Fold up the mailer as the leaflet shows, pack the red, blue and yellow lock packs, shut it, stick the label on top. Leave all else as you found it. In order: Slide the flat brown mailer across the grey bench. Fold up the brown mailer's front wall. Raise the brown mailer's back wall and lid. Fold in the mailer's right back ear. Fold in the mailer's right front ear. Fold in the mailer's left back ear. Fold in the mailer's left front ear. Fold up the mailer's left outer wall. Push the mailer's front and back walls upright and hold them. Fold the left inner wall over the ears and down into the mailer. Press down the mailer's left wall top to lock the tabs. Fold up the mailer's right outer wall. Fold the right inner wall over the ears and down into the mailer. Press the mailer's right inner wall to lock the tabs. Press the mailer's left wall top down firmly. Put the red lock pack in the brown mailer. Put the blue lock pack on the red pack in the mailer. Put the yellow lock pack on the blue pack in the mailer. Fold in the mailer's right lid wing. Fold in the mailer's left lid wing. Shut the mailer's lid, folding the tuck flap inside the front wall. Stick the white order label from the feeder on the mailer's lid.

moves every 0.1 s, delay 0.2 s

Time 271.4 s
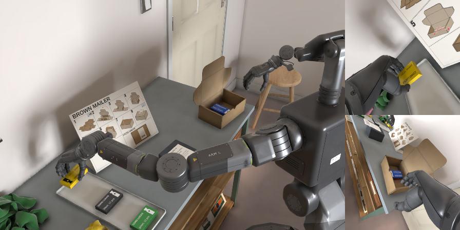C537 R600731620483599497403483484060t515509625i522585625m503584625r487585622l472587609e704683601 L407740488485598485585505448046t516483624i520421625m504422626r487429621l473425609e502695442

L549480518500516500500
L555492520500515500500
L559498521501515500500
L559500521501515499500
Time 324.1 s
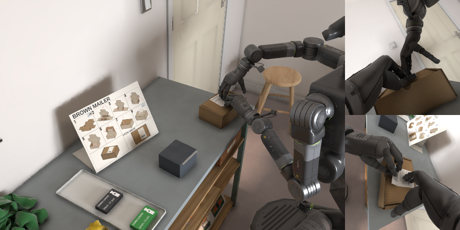C537 R575740619508600504407509463096t515487623i521606624m508604625r488607621l472603603e668691645 L570739603457549576537586465001t515465624i521451625m504446624r488444621l472449609e629764491

L499499500499500499500t500507500i500485502l500487500
Rm497499502 Lt500507500i500493499r500497501l500491500
Rm497500501 L500499500499500499500i500494498l500495500
Rm496500501 L501499499i500497499
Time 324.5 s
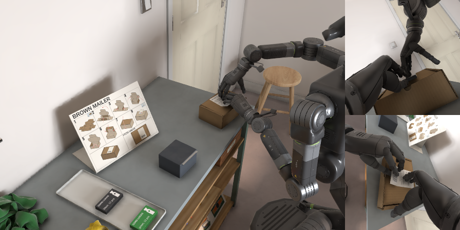C537 R575740619507600504407508463096t515487623i521606624m508604625r488607621l472603603e668691645 L570739603458550576538585464016t515471624i521441627m504439625r488437621l472438609e627765491

Rm496501501 L503500497
Rm495501501 L506500495t500502501
Rm495502501 L509500492
Rm494503501 L511497488
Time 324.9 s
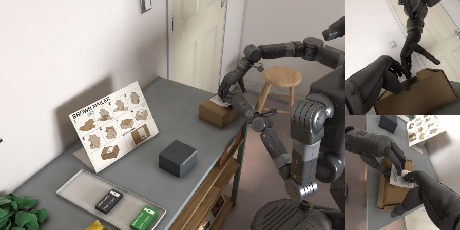C537 R575740619507600504408508463096t515487623i521606624m508604625r488607621l472603603e668691645 L570739603458551575538585464019t515472624i521438626m504438625r488437622l472435609e628765491

Rm494502501 L511494482
L501490474501500501500t501502500
Rm495502501 L483485465502500502500
Rm496501501 L467484460502500503500t501497500
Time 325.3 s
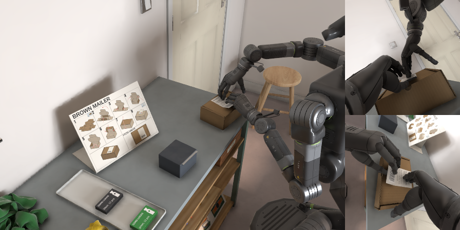C537 R575740619507600504407508463096t515487623i521606624m504606625r488607621l472603603e668691646 L573737597458550576538585464021t515474625i521438626m504438625r488437622l472435609e631763485

L458484461503500503500t500496500
L457484462503500503500t500495500
L457483462503500504500
Rm498501501 L466486470503500503500
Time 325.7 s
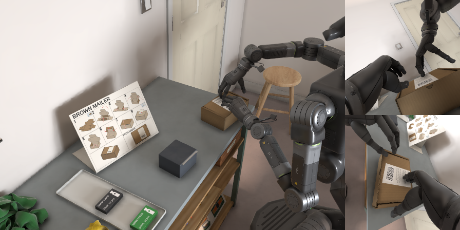C537 R575740619507600504407508463096t515487623i521606624m503606625r488607621l472603603e668691645 L561732583457546577535588467018t515471625i521438626m504438625r488437622l472435609e617760470

L481493484
L494498496
Rm499502500
hold
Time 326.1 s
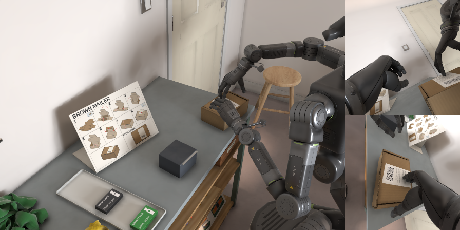C537 R575740619507600504407508463096t515487623i521606624m503606626r488607621l472603603e668691645 L551727573456542579532590470015t515468625i521438626m504438625r488437622l472435609e610756462

hold
hold
L499501502
hold
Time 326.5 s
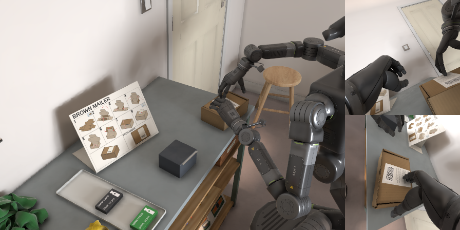C537 R575740619507600504407508463096t515487623i521606624m504606625r488607621l472603603e668691646 L551727573455542579532590470015t515468625i521438626m504438625r488437622l472435609e610756462

L499501502
Rm499502501
hold
hold
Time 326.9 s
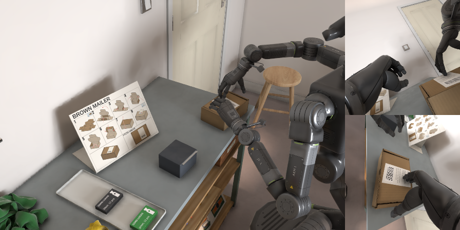C537 R575740619507600504407508463096t515487623i521606624m504606625r488607621l472603603e668691646 L550727574455542579532590470015t515468625i521438626m504438625r488437622l472435609e610756462

R507507495500509498500 L495498501t500505500i500495500m500494501r500495500l500495500
R512507487500516500500 L490496501t500511500i500490500m500489501r500490500l500490500
R516507482500520500500m499501501 L487494500t500516500i500485500m500485501r500486500l500487500
R517506479499519500500m501497501e508493504 L488494499t500517500i500483500m500484500r500483500l500483500
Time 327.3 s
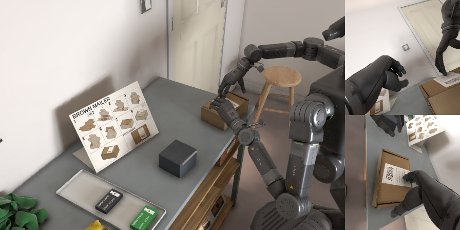C537 R576740617506600503404506473096t515487623i521606624m502610625r488607621l472603603e671690647 L549727574455542579532590470025t515473625i521433626m504433626r488433622l472430609e608756462

R518505478499517499500m502494502 L488494499t500518500i500483500m500483500r500483500l501486500
R520504477499515499500m503491502 L488494499t500518499i500483499m500482499r500483500l500483497
R520504478500514498500m503491502 L488494499t500518499i500483499m500482499r500482500l500485495
R520504478500513498500m504490502 L489494499t500517498i500483498m500483499r500483500l501490496
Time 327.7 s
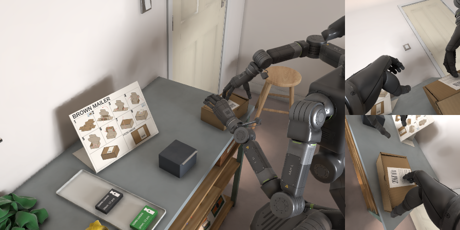C537 R582741609503600501400503496096t515488623i521606624m501612624r488607621l472603603e674688648 L544725573455542579532590470069t515495625i521411626m504411626r487411622l472410609e602755462

R518504477500512497500m503490502 L489494500i500489499r500488499l500492496
R515504476499511497500 L489494500m500494500l499495497
R504504476499508497500m502491502 L489494500l499496498
R493504478 L489494499
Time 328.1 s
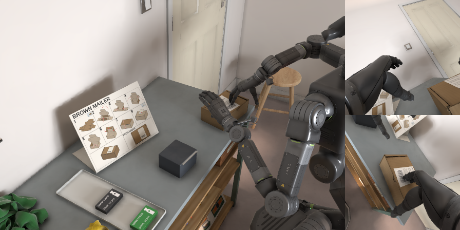C537 R588741601504600501401503513096t515487623i521606624m504608625r488607621l472603603e672689648 L539723573455542579532590470096t515512623i521394624m504394625r487394622l472398604e597753461

R484504486e477499489
R479504496e481498490 L497498500
R478504508m502502500e487499493
R477504516m501507500e491501495
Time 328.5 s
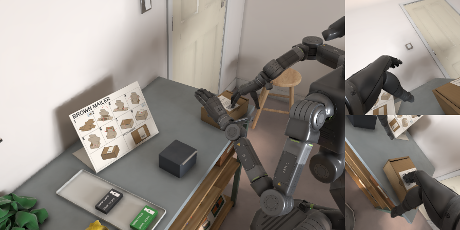C537 R583741595504600501401504516096t515487623i521606624m504596626r488607621l472603603e665688644 L536721573455542579532590470096t515512623i521394624m504393625r487393621l472396602e594752461

R477503522m500512500e493501496
R476503524m499514500e493501496
R476503524m499515499e492501495
R479500524m498514499e493500496
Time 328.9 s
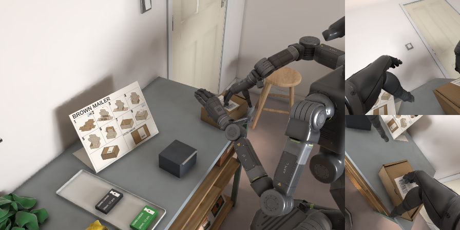C537 R575741600505600500401504516096t515487623i521606624m506597626r488607621l472603603e662688642 L536721573455542579532590470096t515512623i521394624m504393625r487393621l472396602e594752461

R491486523500500501500m498512499e503493502
R506471523500500504500m498508499e516487510
R526464524501500507500m499499500e536485519
R542472526501500507500m500495500e552491524
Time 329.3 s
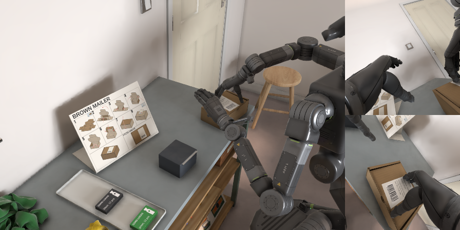C537 R569736610503600501401503515096t515487623i521606624m504613625r488607621l472603603e663686643 L536721573455542579532590470096t515512623i521394624m504393625r487393621l472396602e594752461

R552480529501500507500m500494500e562496524
R554486530501500507500m500496500e567500520
R554489530501500507500e569502514
R551490527501500506500e566502508
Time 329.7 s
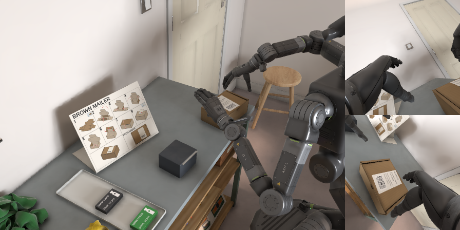C537 R584728620494600502401494516096t515488623i521606624m504608625r488607621l472603603e685684652 L536721573455542579532590470096t515512623i521394624m504393625r487393621l472396602e594752461

R535494518e546501504
R516497507500500501500
hold
hold
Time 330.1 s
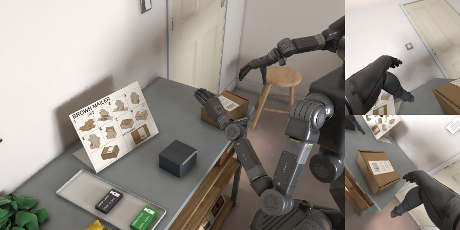C537 R600725629486599503402486515096t515487623i521606624m504607625r488607621l472603603e703684654 L536721573455542579532590470096t515512623i521394624m504393625r487393621l472396602e594752461

hold
hold
hold
R501500501 L502499499
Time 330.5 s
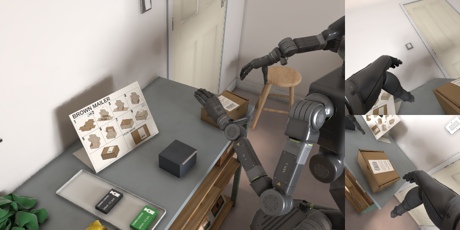C537 R600725628487599503402487516096t515487623i521606624m504607625r488607621l472603603e703684654 L536721573455542579532590470096t515512623i521394624m504393625r487393621l472396602e594752461

hold
hold
L501499500
hold
hold
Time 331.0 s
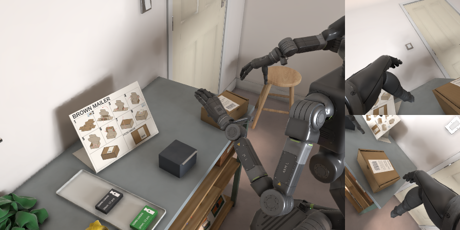C537 R600725629487599503402487515096t515487623i521606624m504607625r488607621l472603603e703684654 L536721573455542579532590470096t515512623i521394624m504393625r487393621l472396602e594752461

hold
hold
hold
hold
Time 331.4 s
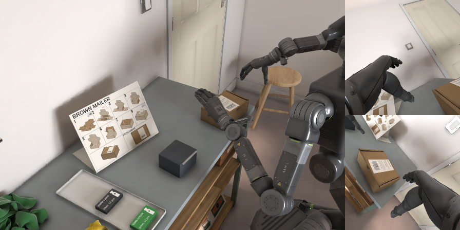C537 R600725629487599503402487516096t515487623i521606624m504607625r488607621l472603603e703684654 L536721573455542579532590470096t515512623i521394624m504393625r487393621l472396602e594752461

hold
hold
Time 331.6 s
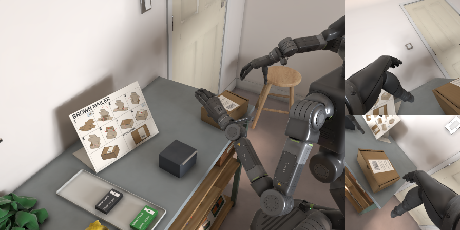C537 R600725629487599503402487516096t515487623i521606624m504607625r488607621l472603603e703684654 L536721573455542579532590470096t515512623i521394624m504393625r487393621l472396602e594752461

hold
hold
hold
hold
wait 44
done
